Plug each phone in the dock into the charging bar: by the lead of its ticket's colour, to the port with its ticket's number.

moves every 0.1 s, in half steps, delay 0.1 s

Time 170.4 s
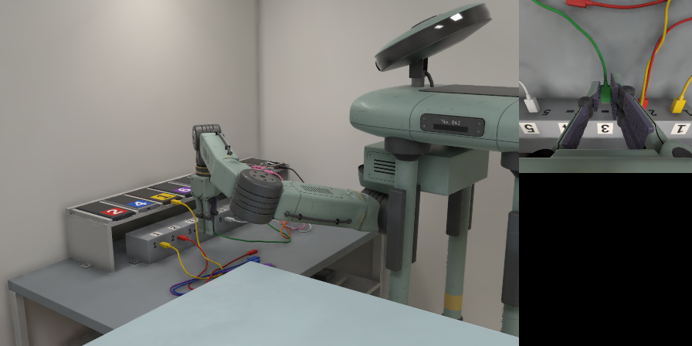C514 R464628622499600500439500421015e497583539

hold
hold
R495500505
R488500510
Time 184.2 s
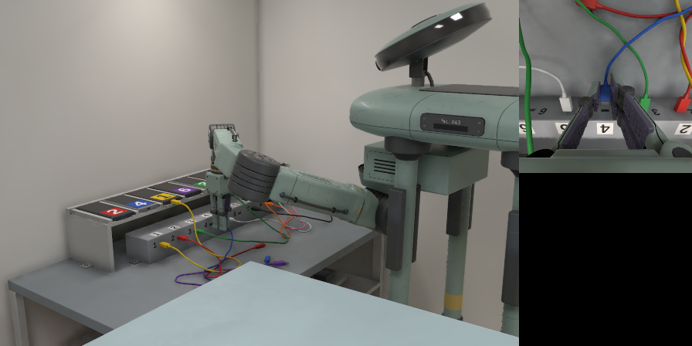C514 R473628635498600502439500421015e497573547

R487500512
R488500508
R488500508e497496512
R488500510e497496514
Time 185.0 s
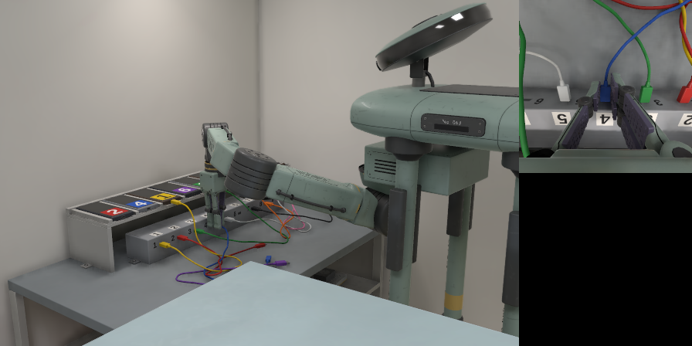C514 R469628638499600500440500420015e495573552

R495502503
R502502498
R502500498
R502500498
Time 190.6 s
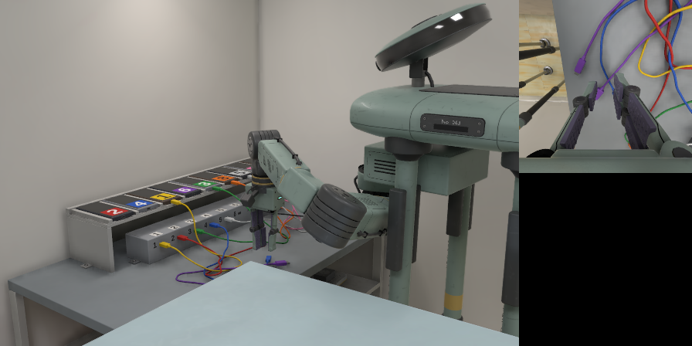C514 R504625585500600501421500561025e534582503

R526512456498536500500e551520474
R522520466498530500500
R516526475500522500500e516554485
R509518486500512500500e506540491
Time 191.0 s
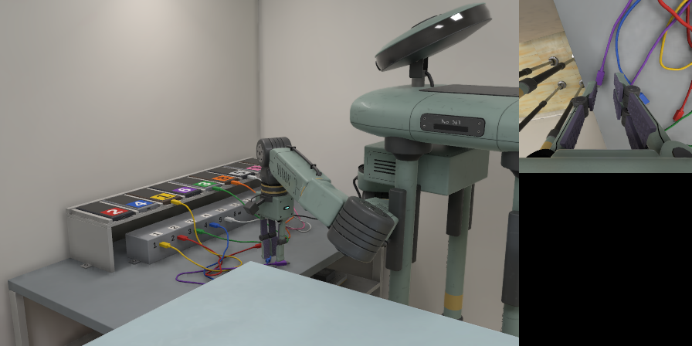C514 R509630576500600500440500580025e546590496

hold
hold
hold
hold
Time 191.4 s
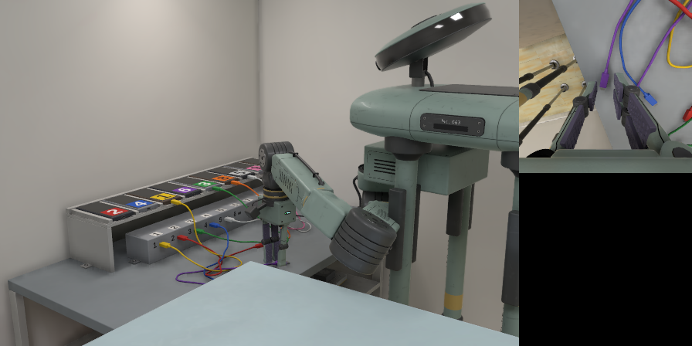C514 R510630575500600500441500581025e546591495

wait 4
R500500498
R495500495 B500498500
R490500492 B499494500
R486500491 B498491500
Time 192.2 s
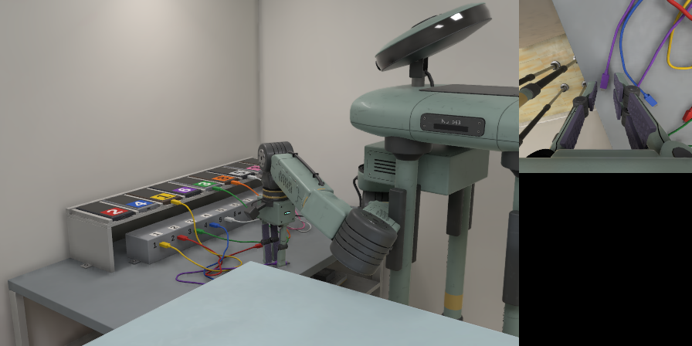C514 R509630575500600500441500581025e547592496

R484500488 B498489500
R484500488 B498489500
R486500491 B498490500
R491500494 B499494500
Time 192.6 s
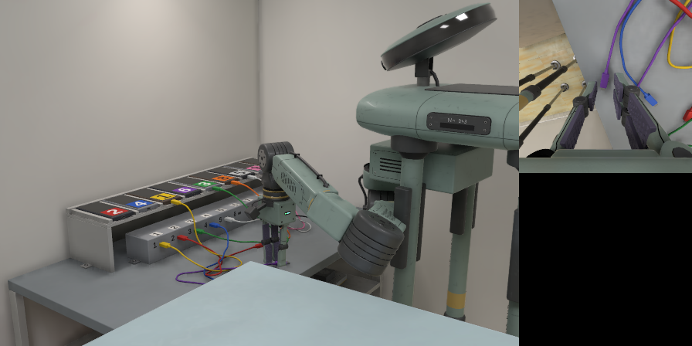C514 R510630575500600500441500581025e551593498

R495500497
hold
hold
hold
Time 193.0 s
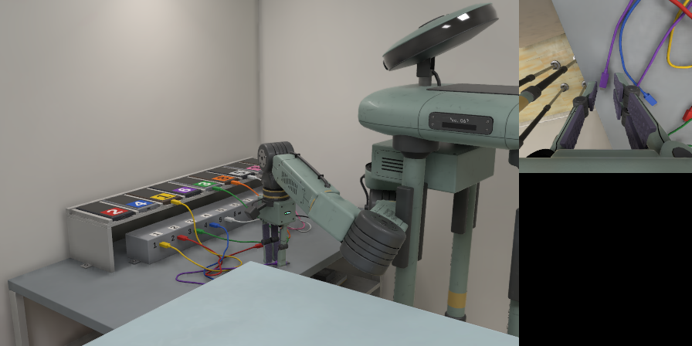C514 R510630575500600500441500581025e551593499

hold
R493508494500510500500
R488518491500522500500
R491524494500526500500
R495526497500524500500
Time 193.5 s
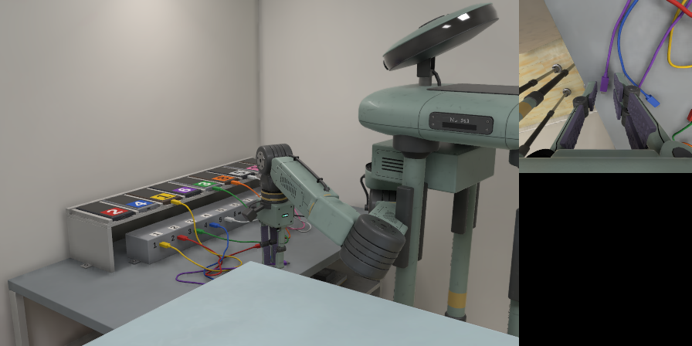C514 R508633574500600500450500586025e551598498

R498524500500514500500
R500520500
R500512500
hold
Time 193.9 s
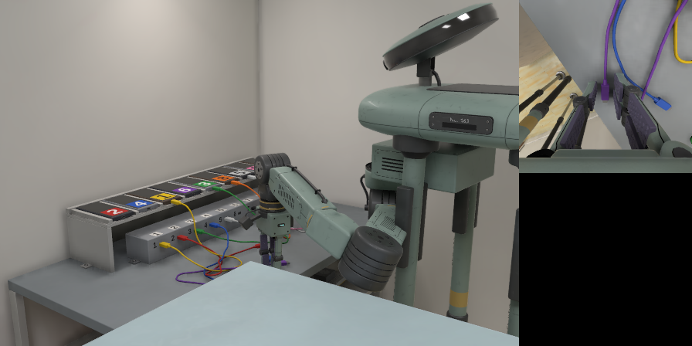C514 R508637574500600500458500591025e551601498

hold
R502500500500500500475
hold
R500500500
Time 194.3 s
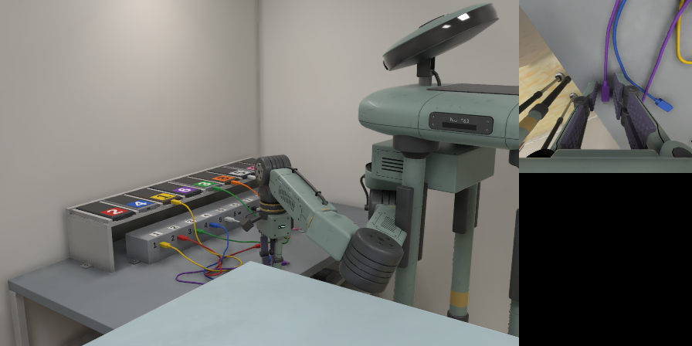C514 R508638574500600500458500591018e551602498

hold
hold
hold
hold
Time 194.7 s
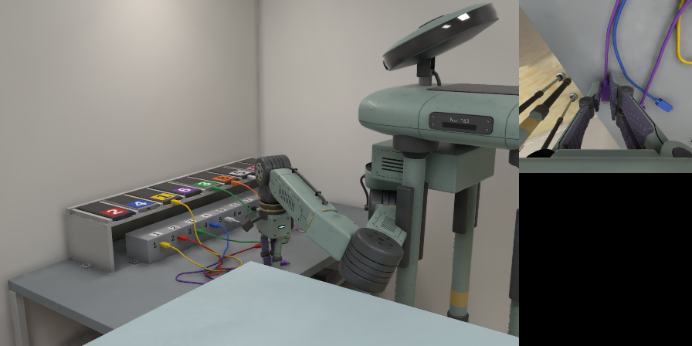C514 R508638574500600500458500591012e551602498

hold
R500472500500498500500e500474502
R500444500500494500500e505440503
R498436502500482500500e502432509
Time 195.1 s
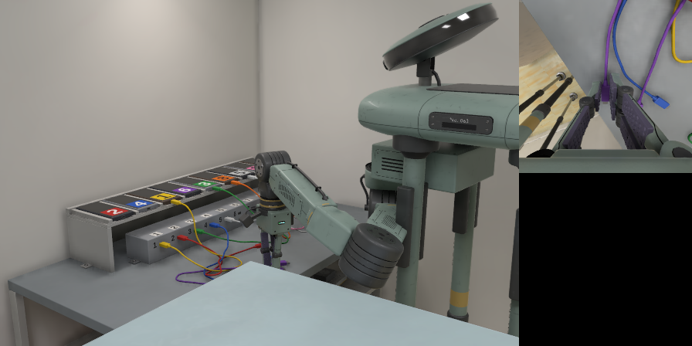C514 R508634574500600500456500590012e551600498

R495438505500470500500e502436509
R492442510500466498500e503426513
R488442516500464498500e500424518
R486446519500464500500e493436521
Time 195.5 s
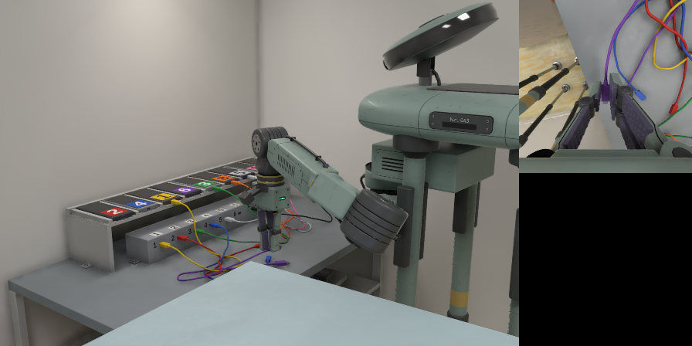C514 R506619576500600500435500576012e552580502

R483446523500464500500e489444524
R480446524500462500500e488444526
R480448524500464500500e477464524
R480450528500464500500e459486522
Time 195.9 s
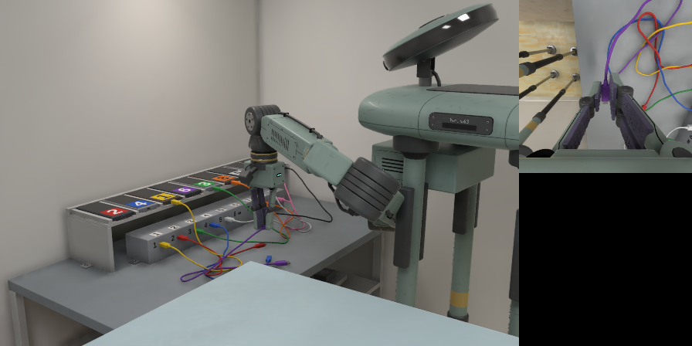C514 R502608581500600500418500558012e550570506

R477456530500464500500e456488525
R474460535500462500500e451490530
R471470539500464500500e444498533
R468488544500464502500e445498535
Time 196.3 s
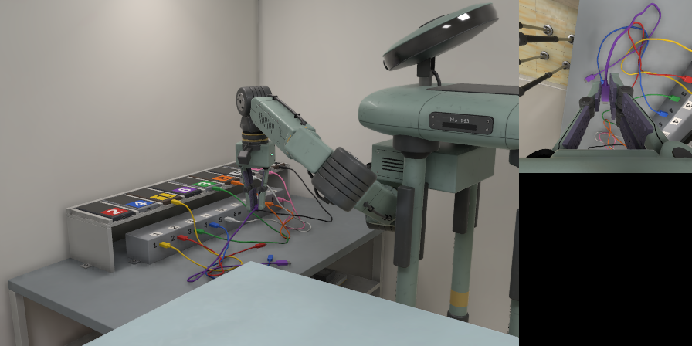C514 R497598588501600500406500533012e540567512

R465502550500464502500e451494537
R467508550500464500500e455494537
R467508548502464500500e455500537
R465508550502464502500e455504537
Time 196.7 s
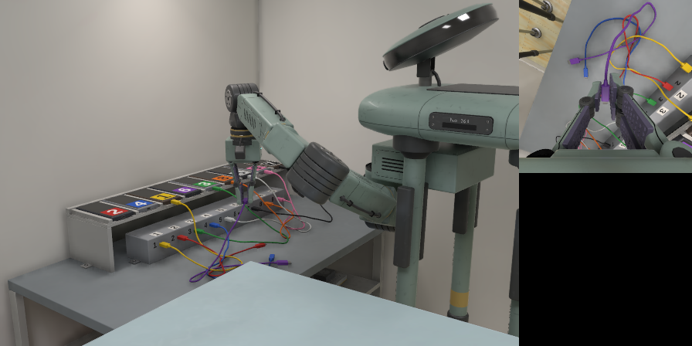C514 R490599599501600500400501505012e528566520

R467508550500464502500e456502542
R467508550500464500500e458502542
R467506550502464500500e458506542
R467508550502464502500e464500543
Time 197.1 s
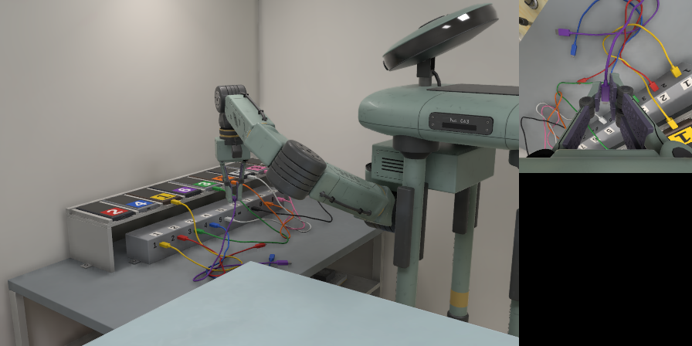C514 R482600610501600500403501478012e518566530

R469508551500464502500
R466508552500462502500
R467508550502464500500
R467508550502464500500e482484547
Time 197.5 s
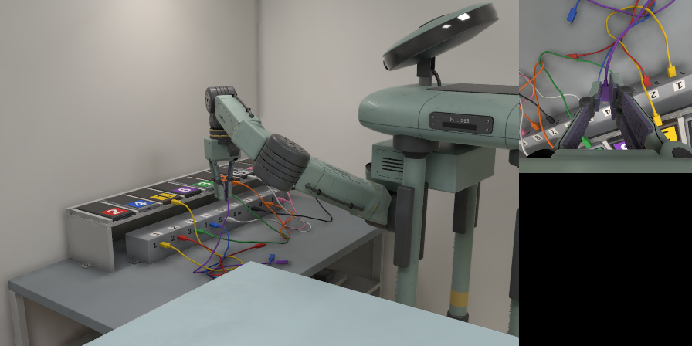C514 R474602622500600500414500448012e510564543

R467508548500464502500e482488547
R465508550500464502500e471510549
R465510548502466502500e467520550
R464514543502470500500e476512544
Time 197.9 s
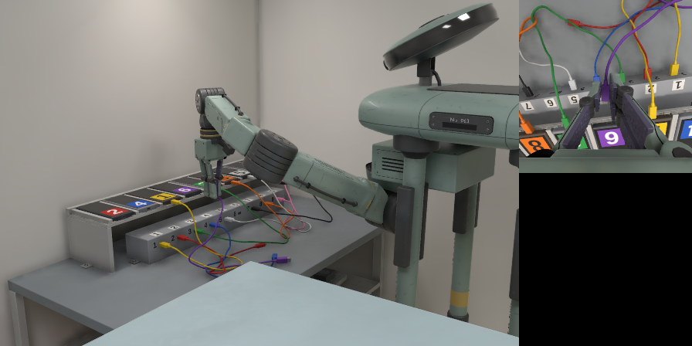C514 R466604633500600500431500427012e504565554

R466514534500478500500
R480508518500488502500
R493502505
R500498500
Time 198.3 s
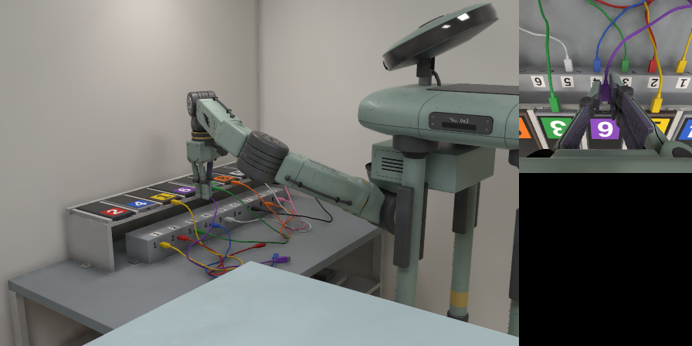C514 R462606638500600500440500420012e502566560

hold
R500500502
R495500503
R491500506500498500500
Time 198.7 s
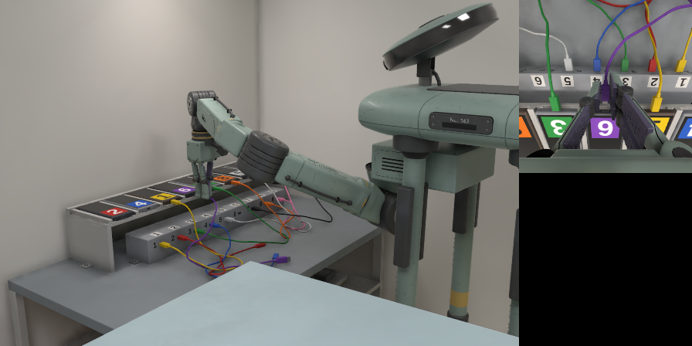C514 R461606638499600500439500420012e502566560

R488500510
R488500510
R490500508
R491500506
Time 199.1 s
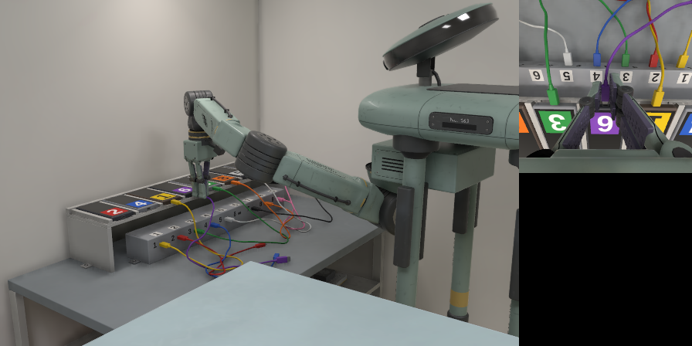C514 R459606640500600500440500420012e501566563

R491500506
R490500508502500500500
R488500510
R487500512
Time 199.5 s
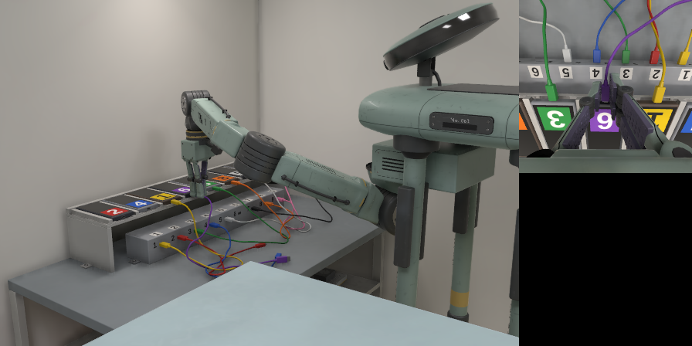C514 R457606641500600500440500420012e500567564

R490500508
hold
R498500502
R505500497
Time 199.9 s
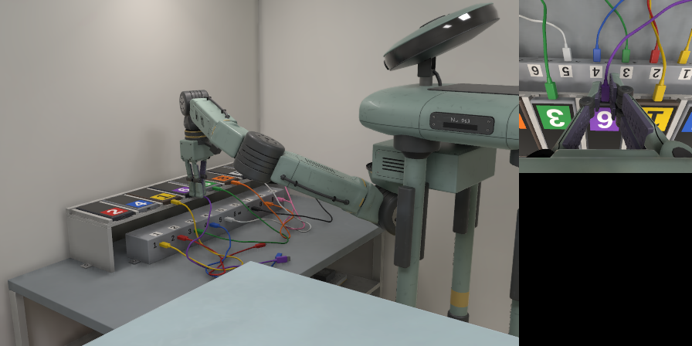C514 R457606641500600500440500420012e500567565

R505500497
R504500499500500500500
hold
hold
hold
